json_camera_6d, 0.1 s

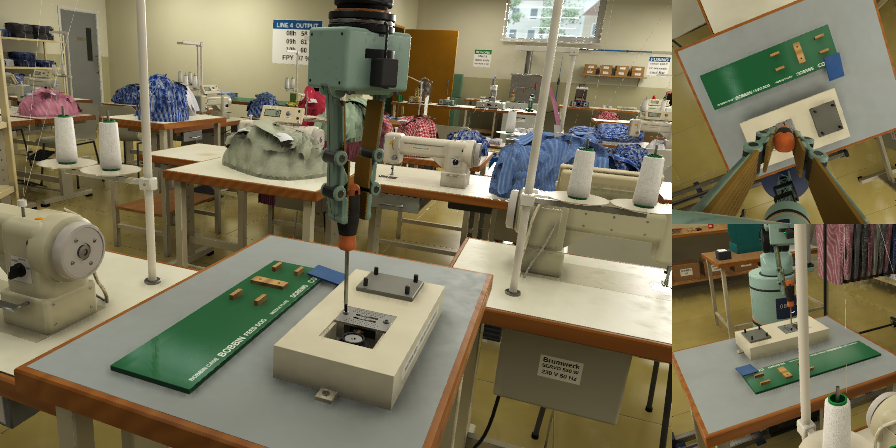R 21 -30 793, -5 96 28, 77 -14 62, 32. Base. Camera 417, 5 -96 -28
{"arm": {"position": [0.021, -0.030, 0.793], "rotation": [-0.635, -0.247, 0.732, 0.771, -0.137, 0.622], "gripper": 0.032}, "base": [0.000, 0.000, 0.000]}

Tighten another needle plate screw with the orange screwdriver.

{"arm": {"position": [0.021, -0.029, 0.794], "rotation": [-0.333, -0.279, 0.901, 0.942, -0.044, 0.334], "gripper": 0.000}, "base": [0.000, 0.000, 0.000]}
